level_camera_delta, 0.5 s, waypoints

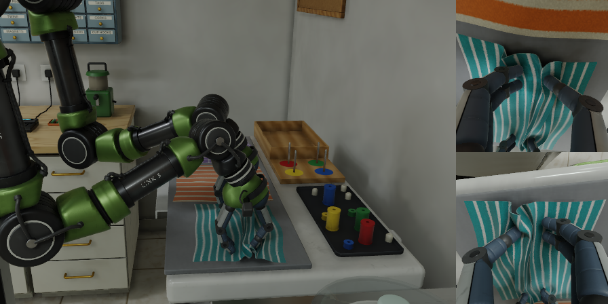R 39 483 795, -3 100 -1, -99 -3 -10, 29, tips 0 -24 146, 12 22 147, -12 22 147. L 30 483 967, -3 100 -1, 99 3 10, 28, tips 0 25 145, 12 -20 146, -12 -20 146. Base. Camera 513, 1 34 94, 100 -2 0

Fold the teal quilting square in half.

R501502500500500500484t500505500i500490500m500488499 L500501500500500500501t500500501i500500500m500499500 B500500500
